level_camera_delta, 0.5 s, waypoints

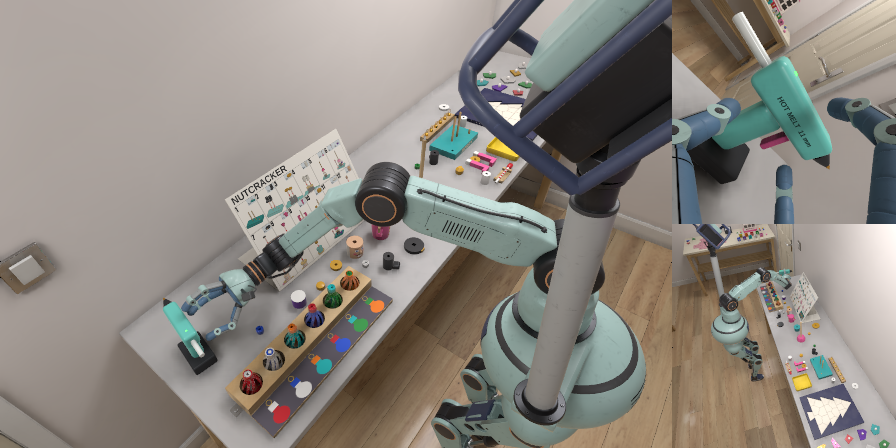R -377 837 564, -75 14 -64, -61 -50 61, 88, tips 0 -52 147, 45 26 146, -45 26 147. Base. Camera 970, -4 70 71, 100 6 0

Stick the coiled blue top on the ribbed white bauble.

R475499479500500500501t500500500i500500500m500500500 B500500500
